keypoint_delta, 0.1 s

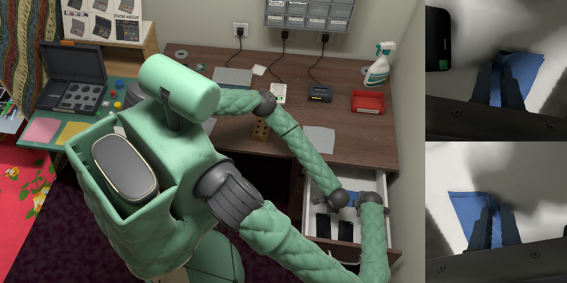R 590 1653 811, 7 93 37, -16 38 -91, 13. L 464 1654 832, 7 93 37, 16 -37 91, 13. Base. Camera 1673, -4 81 59, 100 5 0

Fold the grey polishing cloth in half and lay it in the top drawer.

R499500494501500499501500499 L499500494 B500500500
